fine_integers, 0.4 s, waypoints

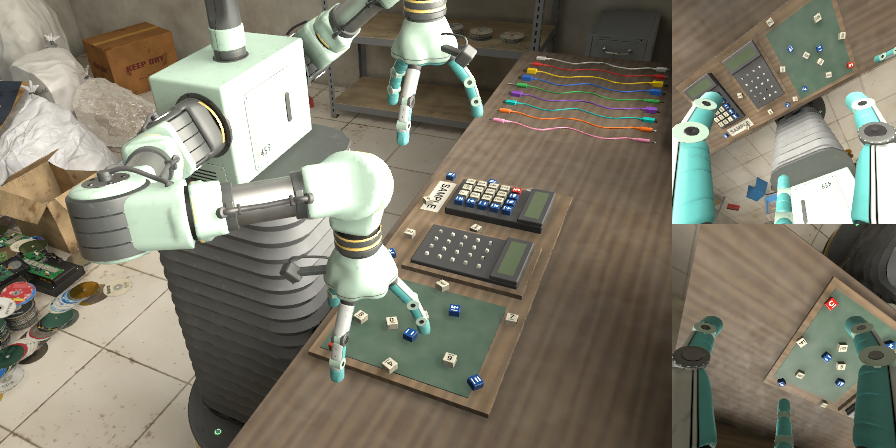R 474 -359 139, 0 0 -100, -1 100 0, 142, tips 0 -82 147, 71 41 147, -71 41 147. L 447 -75 338, 0 0 -100, 0 -100 0, 142, tips 0 82 147, 71 -41 147, -71 -41 147. Base. Camera 769 -892 744, -43 70 -57, 88 47 -8
47374,-35883,13876,-141,31396,23,14210,0,-8180,14666,7069,4080,14673,-7069,4080,14673,44708,-7458,33810,-31396,11,20,14210,0,8191,14659,7099,-4101,14655,-7099,-4099,14655,0,0,0

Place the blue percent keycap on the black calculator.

47346,-30051,14033,-150,31399,24,11648,0,-6573,14695,5528,3209,14715,-5528,3209,14715,45747,161,29570,-31236,3282,18,11577,0,6625,14689,5480,-3139,14700,-5481,-3137,14701,0,-12,-2
